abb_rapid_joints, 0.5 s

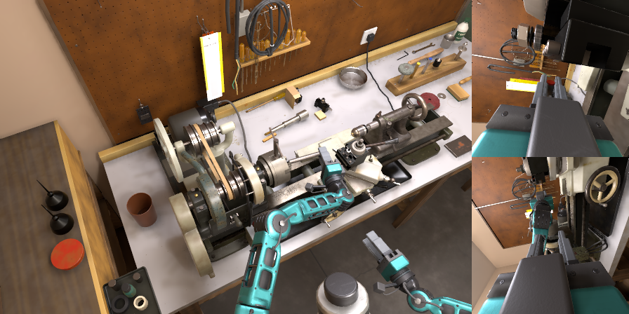R joints 115 50 -132 134 -34 -38 -141, 456 -47 311, 69 72 -8, -6 -6 -100, 32. L joints 99 8 -121 61 23 -74 21, 738 158 310, 88 47 -9, -7 -6 -100, 15. Torso joints 241. Camera -50 205 1352, 53 20 -83, 32 -95 -2
T_ROB_R: MoveAbsJ [114.7,50.1,-132.2,133.9,-34.1,-38.5,-140.6], vmax, fine, tool0;
T_ROB_R: g_MoveTo 32.4;
T_ROB_L: MoveAbsJ [99.0,7.6,-121.2,61.1,22.9,-73.9,21.4], vmax, fine, tool0;
T_ROB_L: g_MoveTo 15.4;
Set_torso [241.2];

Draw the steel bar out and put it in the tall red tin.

T_ROB_R: MoveAbsJ [114.7,50.1,-132.2,134.0,-34.2,-38.5,-140.6], vmax, fine, tool0;
T_ROB_L: MoveAbsJ [103.3,9.0,-118.5,62.6,25.2,-74.1,16.2], vmax, fine, tool0;
T_ROB_L: g_MoveTo 0.0;
